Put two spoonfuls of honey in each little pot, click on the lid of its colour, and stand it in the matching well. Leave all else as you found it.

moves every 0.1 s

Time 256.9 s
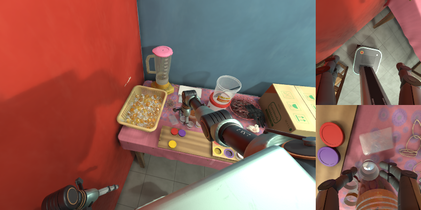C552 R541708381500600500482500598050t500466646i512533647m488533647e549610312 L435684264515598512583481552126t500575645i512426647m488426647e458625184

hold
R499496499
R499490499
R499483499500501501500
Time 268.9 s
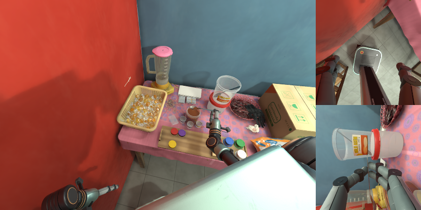C552 R584678376526510596501599489000t500493645i512506645m488506646e582626256 L435684265515598512583481552126t500575645i512426647m488426647e458625185

R501488502
R502488502501499500500
R503488503
R503489504500499500500
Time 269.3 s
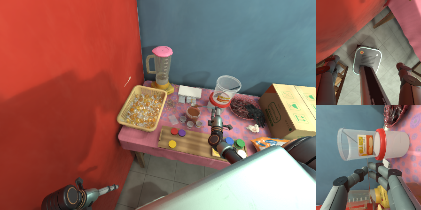C552 R585673377525509596501599490000t500493645i512506645m488506646e585624256 L435684265515598512583481552126t500575645i512426647m488426647e458625185

R503490505500499500500
R504491506500498500500
R505494507
R506498508500499500500
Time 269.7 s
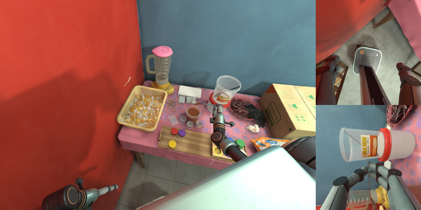C552 R587671380523510597501599490000t500493645i512506645m488506646e588623257 L435684265515598512583481552126t500575645i512426647m488426647e458625185

R505503508500499500500
R504506507
R503508505500499500500
R502509503
